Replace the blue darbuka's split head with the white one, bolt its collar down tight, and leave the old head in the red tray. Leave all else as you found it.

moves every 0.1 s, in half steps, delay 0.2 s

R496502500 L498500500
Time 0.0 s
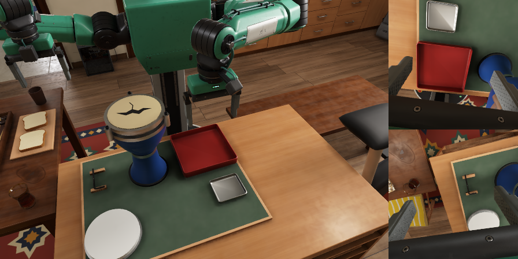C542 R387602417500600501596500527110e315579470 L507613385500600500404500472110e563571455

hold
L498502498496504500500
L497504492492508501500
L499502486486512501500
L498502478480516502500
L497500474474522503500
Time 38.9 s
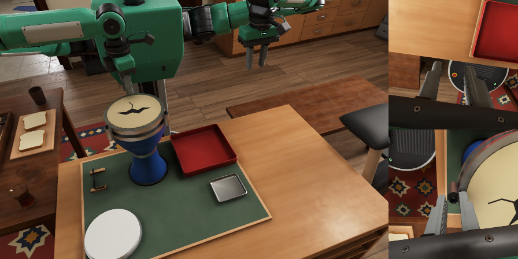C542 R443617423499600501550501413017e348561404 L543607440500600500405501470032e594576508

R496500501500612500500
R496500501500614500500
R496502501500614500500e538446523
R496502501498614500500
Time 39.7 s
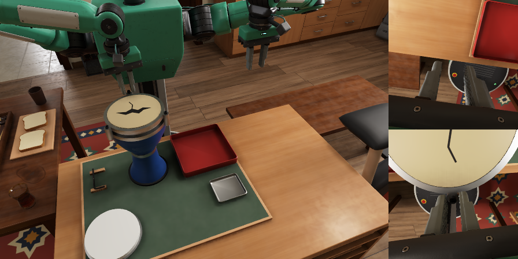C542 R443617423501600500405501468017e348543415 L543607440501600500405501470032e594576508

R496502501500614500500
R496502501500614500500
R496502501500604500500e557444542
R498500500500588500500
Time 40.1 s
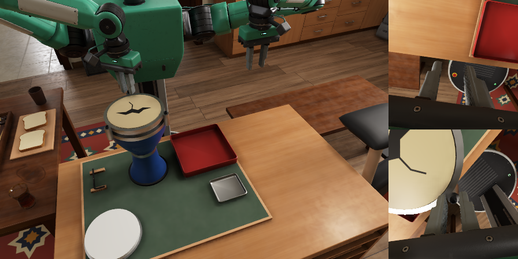C542 R443616423501600500412501548017e350533423 L543607440501600500405501470032e594576508

R498500500500560500500
R496500501500528500500
hold
hold
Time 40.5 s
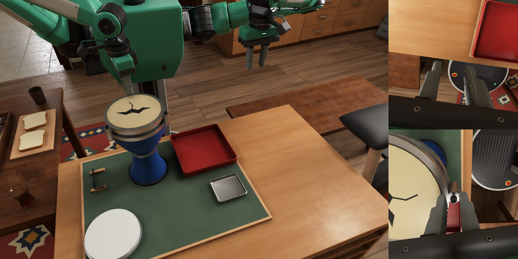C542 R443616423500600499458501591017e354525431 L543607440500600500405500470032e594576508

R496502501500500500500
hold
R496504503
R496504503500484500483
R494502503500456502500
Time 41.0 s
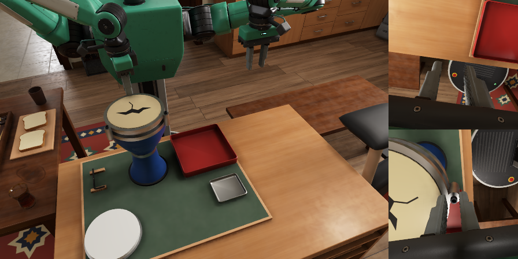C542 R443616423500600500461500592017e354524431 L543607440500600500405501470032e594576508

R496502501500426500500
R496500501500402500500
R496500501500390500500
R496500501500386500500e520542453
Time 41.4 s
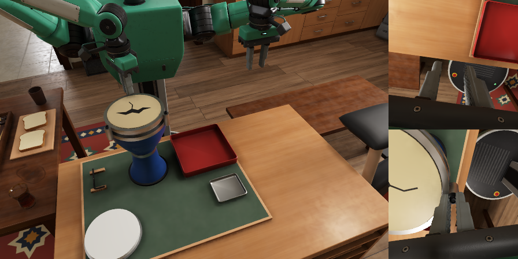C542 R443617423500600500429500571009e353528427 L543607440500600500405500470032e594576508

R496500501500388498500
R496500501500388498500
R496500503500386500500e529536462
R498500502500386500500
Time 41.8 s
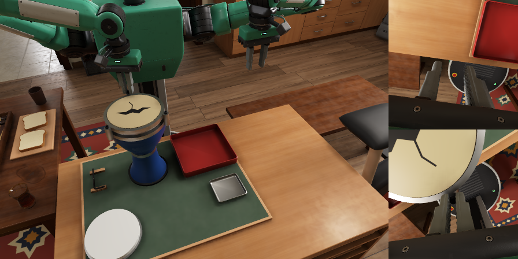C542 R443617423500600500400500496009e349539418 L543607440500600500405500470032e594576508

R498500502500386500500e531534465
R498500502500386498500
R498500502500388498500e532532467
R496500503500388500500
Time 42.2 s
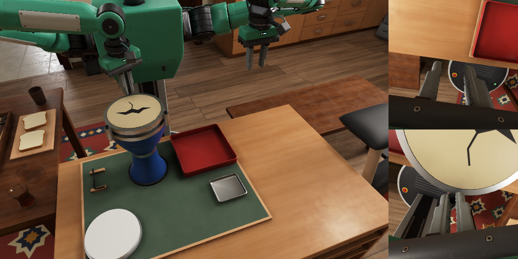C542 R443617423500600499436499423009e348549411 L543607440501600500404501470032e594576508

R496500503500386500500e536532471
R496500503502386500500
R496500503502386500500e537530475
R496500503500386500500
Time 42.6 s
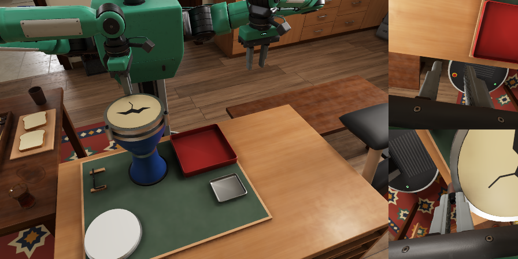C542 R443617423500600499513499401008e348557406 L543607440500600500405501470032e594576508

R498500502500388498500
R498500502500388498500e539530476
R498500502500386500500
R496500503500386500500e542524480
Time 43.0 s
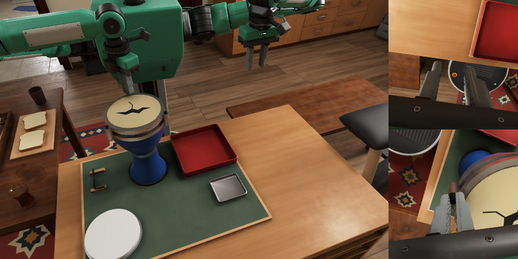C542 R443617423500600500575500434008e349566401 L543607440500600500405501470032e594576508

R496500503500386500500
R496500503500386500500
R496500503500386500500e544526482
R498502502500386500500
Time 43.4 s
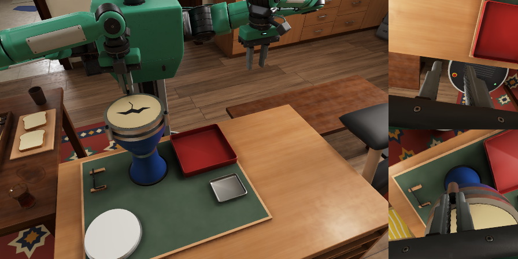C542 R443617423500600500598500522008e350574398 L543607440500600500405500470032e594576508

R498502502500396500500
R496502503500412500500e542518486
R496502503500440500510
R496502501500470500509
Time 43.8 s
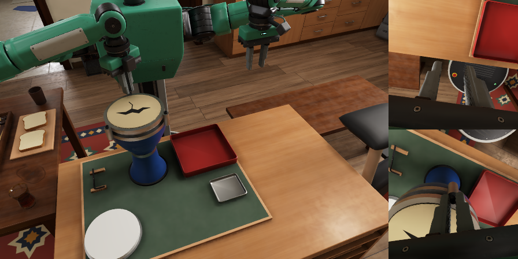C542 R443617423500600500554500584008e353581396 L543607440501600500405501470032e594576508

hold
hold
R498500500500516500500
R498498502500540500500
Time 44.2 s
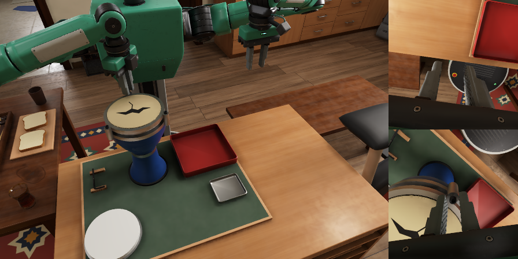C542 R443617423500600500535500594017e353583395 L543607440500600500405501470032e594576508

R496498503500568500500
R496498501500590500500e523456505
R496498501500602500500
R496496503500608498500
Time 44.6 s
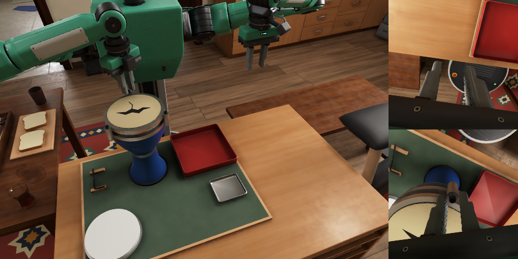C542 R443616423500600500559500580017e353581396 L543607440500600500405501470032e594576508

R496498503500608498500
R496498501502608500500e525454508
R498498500502608500500
R498496500500608500500
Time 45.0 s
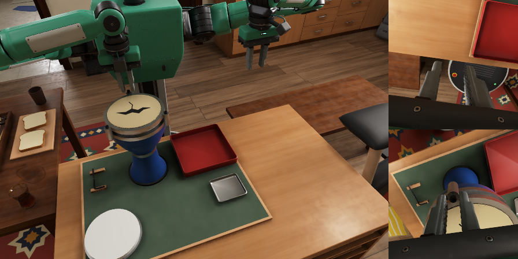C542 R443616423500600500599500517017e350574398 L543607440501600500405501470032e594576508

R496498501500608500500e528452512
R496498501500608500500
R496496501500606500500
R496496503500606500500e530450514
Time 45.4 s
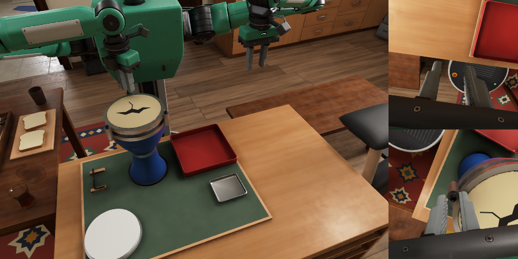C542 R443615423500600500575500434017e349565402 L543607440500600500405501470032e594576508

R503498495500592500505
R516500486500566500500
R536502469500546500500
R555502450500540500500
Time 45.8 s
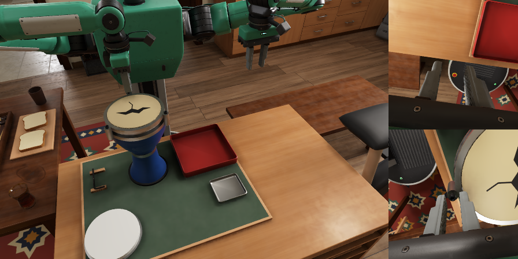C542 R443614423500600500520500402018e348557406 L543607440501600500404501470032e594576508

R568502440500538498500
R576502435500538498500e602486490
R576500435500538500500e608486493
R574500437498538500500e608490495
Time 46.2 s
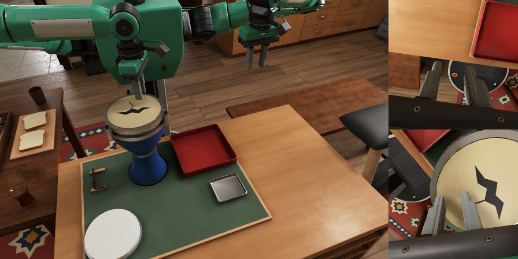C542 R456614411500600500484500401022e358556404 L543607440501600500405501470032e594576508

R561502447498538498500e597494498
R545500459498538498500
R525500476500554498500
R509502493500580500500
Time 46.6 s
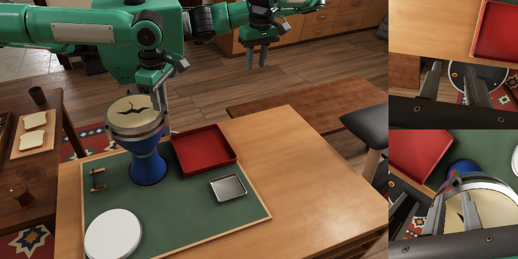C542 R470614400499600500460500408022e373554403 L543607440501600500405501470032e594576508

R498506500500598500500
R496506503498606500500
R496504501498584500500
R496502501500542500500e538482513
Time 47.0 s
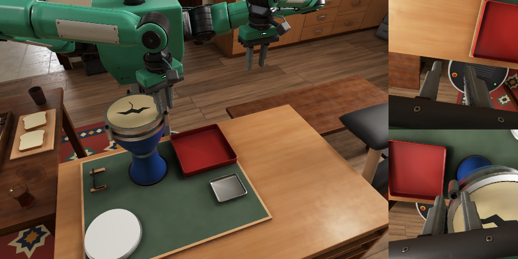C542 R473615397500600500414500450022e377550405 L543607440501600500404501470032e594576508

hold
hold
R496502503500500500500
hold
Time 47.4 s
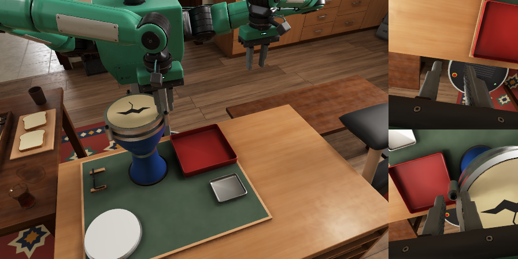C542 R473615396500600500403500476022e378546407 L543607440501600500405501470032e594576508

hold
R498502500500544500500
R498504500500588500500
R496504501500606500500
R496506503500606500500
R496506501500608500500e551462535
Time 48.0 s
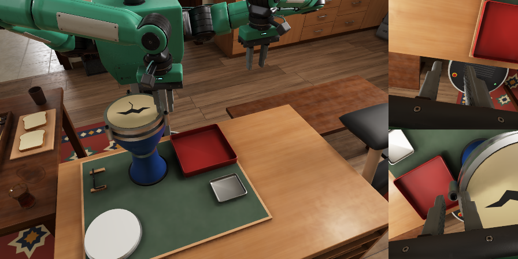C542 R474615396500600500400500507022e379543409 L543607440501600500405501470032e594576508

R496506501500604500500
R496504503500590500500
R496504503500570500500
R496504501500540500500
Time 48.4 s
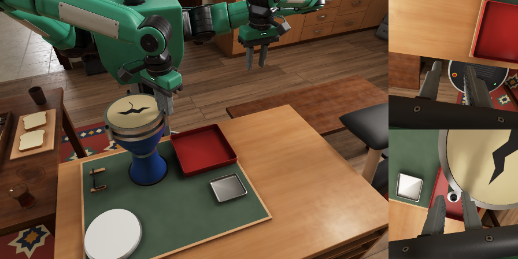C542 R474616396500600500434500575022e382535416 L543607440501600500405501470032e594576508

hold
hold
hold
R496502501500500500500
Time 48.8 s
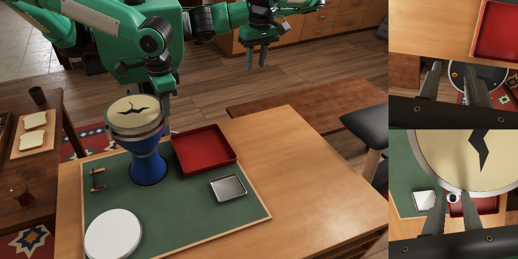C542 R474617397500600500462500593022e384532419 L543607440500600500405501470032e594576508

R496502501500500500478
hold
hold
hold
R496502501500496500500
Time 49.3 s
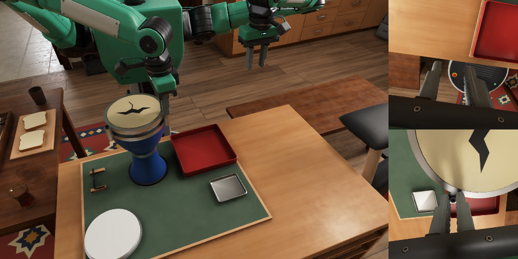C542 R473617396500600500462500593009e384532419 L543607440501600500405501470032e594576508

R496500501500478500500
R496500501500456500500
R496500501500424500500
R496500501500400498500
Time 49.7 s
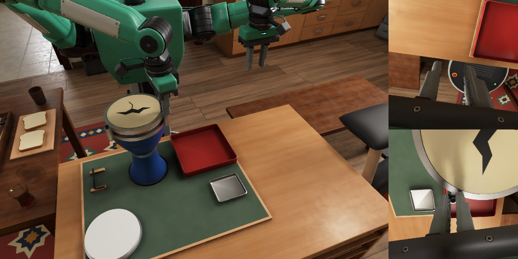C542 R473617396500600500452500588008e384533418 L543607440500600500405500470032e594576508

R496500503500390498500
R496500503500388498500
R496500503500386500500e523538475
R496500503500386500500
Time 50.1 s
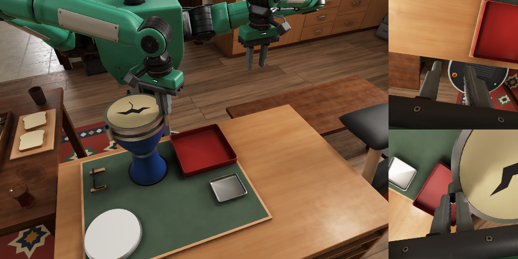C542 R473617396500600500406500535008e380540412 L543607440500600500405501470032e594576508

R496500503500388498500
R496500503500388498500
R496500503500386498500e527534480
R496500503500386498500
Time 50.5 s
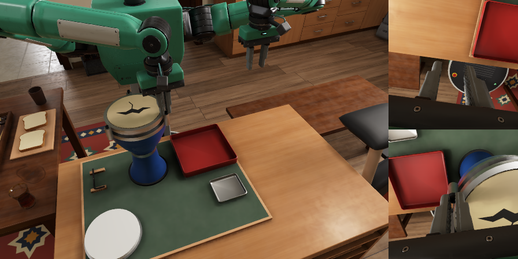C542 R473617396500600500411500454008e378549406 L543607440500600500405500470032e594576508

R496500503500386500500
R496500503500386500500
R496500503500386498500e532530485
R496500503500388498500
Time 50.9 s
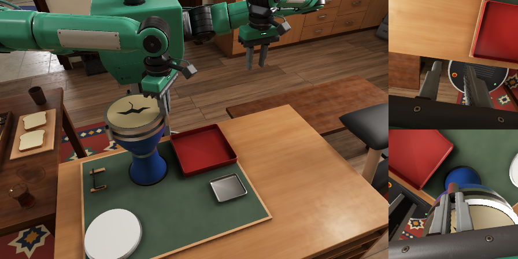C542 R473617396500600500464500407008e377557401 L543607440500600500405501470032e594576508

R496500503500388498500
R496500503500386500500
R496500503500386500500e537526491
R496500503500386500500
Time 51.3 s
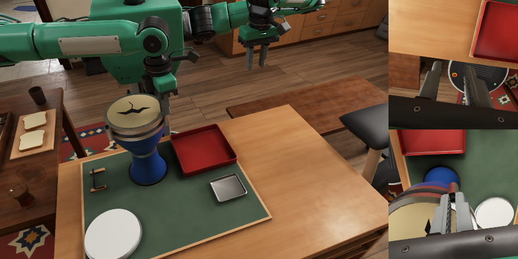C542 R473617396500600500545500410008e376564398 L543607440501600500405501470032e594575508

R496500503500386498500
R496500503500386498500
R496500503500388498500e540516496
R496500503498388500500
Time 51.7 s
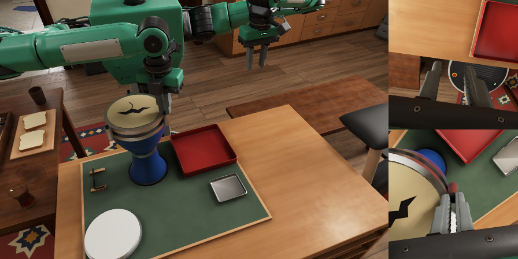C542 R474617397500600500599500483008e377570396 L543607440500600500405501470032e594575508

R496500503498386500500
R496500503500390500500
R496500503500410500500
R496500503500436498510
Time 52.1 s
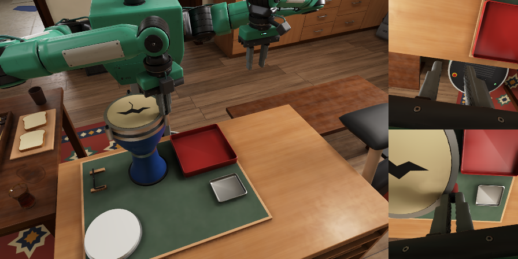C542 R474617397500600500579500561008e378575394 L543607440500600500405501470032e594576508

R496500503500466500500
hold
hold
hold
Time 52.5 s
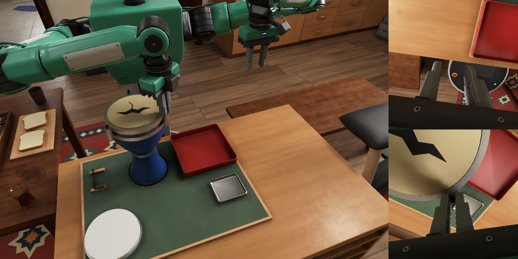C542 R474617397500600500549500587008e378578393 L543607440501600500405501470032e594576508

hold
hold
hold
R498502502500522498500
R496500503500548498500e529482506
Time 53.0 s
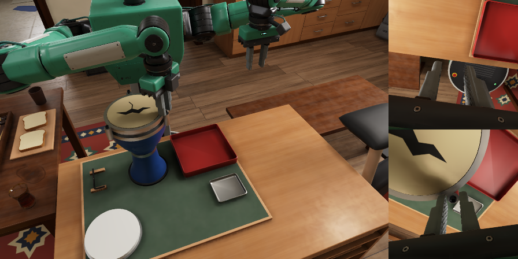C542 R473617397499600500550500587018e378578393 L543607440500600500405501470032e594576508

R496500501500576500500
R496500501502600500500
R498502500502610500500
R496502501500614500500e530470510
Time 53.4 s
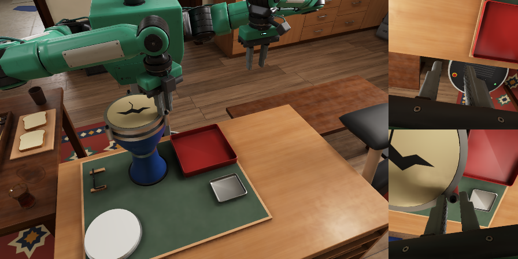C542 R473617397500600500580500559018e378576394 L543607440501600500405501470032e594576508

R496502503500614500500
R496500503500614500500
R496500501502614500500
R496502501502614500500e532468512
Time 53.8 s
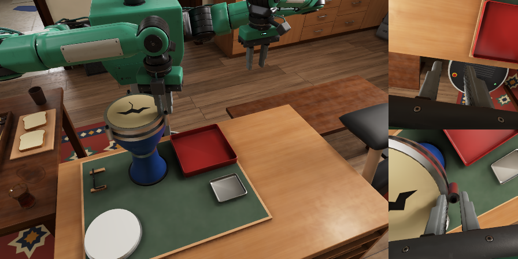C542 R474617397500600500598500481018e377571396 L543607440501600500405501470032e594576508

R496502501500612500500
R496500501500612500500
R498500502500614500500
R498500500500614500500e535464517
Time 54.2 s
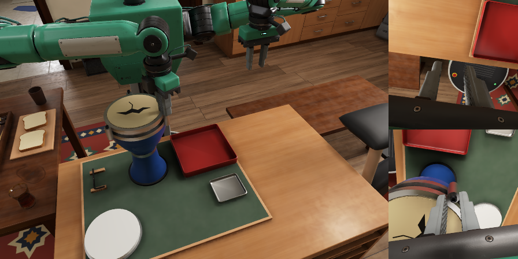C542 R473617397500600500552500415018e376565398 L543607440501600500405501470032e594576508

R496502503500614500500
R496502501500614500500
R496502501500612500500
R496502501500612500500e539462521
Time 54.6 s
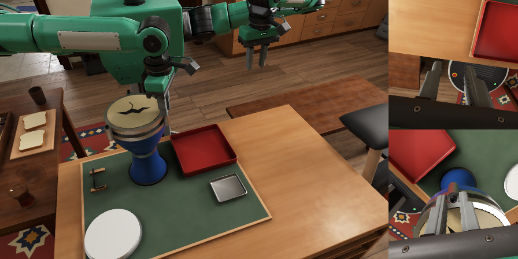C542 R473617397500600500472500404018e377558401 L543607440500600500405501470032e594576508

R496500503500614500500
R496500503500614500500
R496502503502614500500e544462526
R498502500502614500500
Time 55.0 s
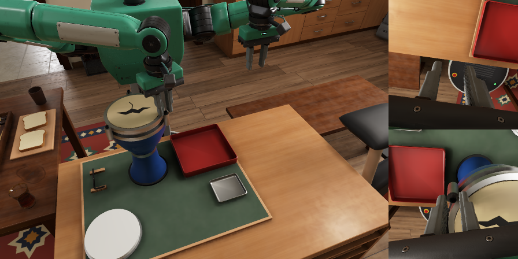C542 R473617397500600500410500456018e377551405 L543607440501600500405501470032e594576508

R498500500500614500500
R496500501500612502500
R496500501500612502500
R496502501500610500500
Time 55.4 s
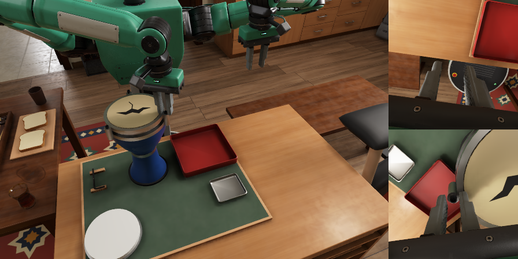C542 R474617396500600500404500527018e379542410 L543607440501600500405501470032e594576508

R496502501500590500500
R496500501500562500500
R496502501500532500500
R496502501500512500500
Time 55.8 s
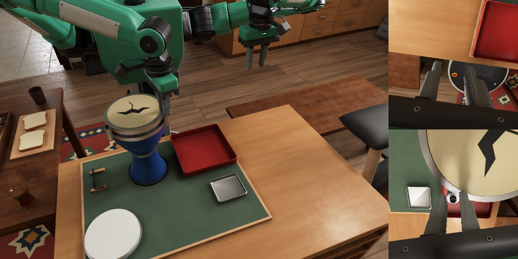C542 R473617396500600500454500589018e382535416 L543607440501600500405501470032e594576508

hold
hold
R496500503
R496500503498496500482
R496500503498476500500
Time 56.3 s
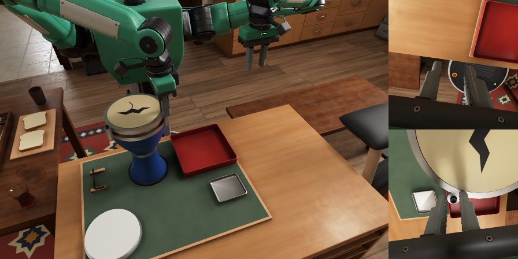C542 R473617396500600500463500593018e383534418 L543607440501600500405501470032e594576508

R496502503500452500500
R496502503500422498500e521528477
R496502503500400498500
R496502503500388500500
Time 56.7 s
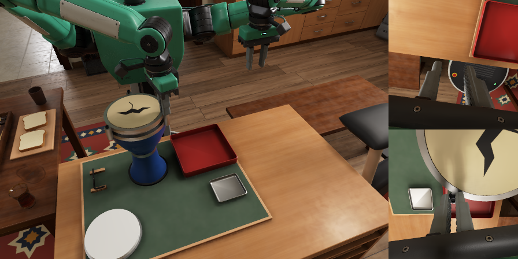C542 R473617396500600500447500585008e382535416 L543607440500600500405501470032e594576508

R496502503500386500500
R496502503500386498500
R496502503500388498500e523540475
R496502503500388500500
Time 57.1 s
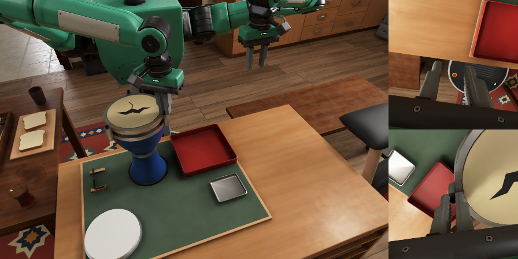C542 R473617396500600500403500523008e379543410 L543607440500600500405501470032e594576508

R496502503500386500500
R496502503500386498500
R496502503502386498500e530536482
R496502503500386500500
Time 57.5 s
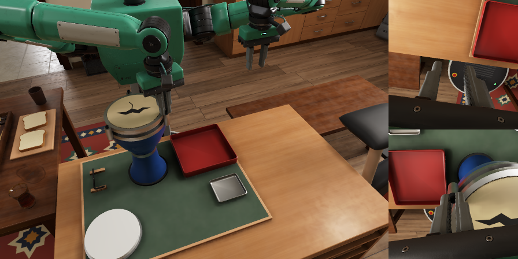C542 R473617396500600500412500453008e377551404 L543607440500600500405501470032e594576508

R496502503500388500500
R496502503500388500500
R496502503500386500500e535530487
R496502503500386498500
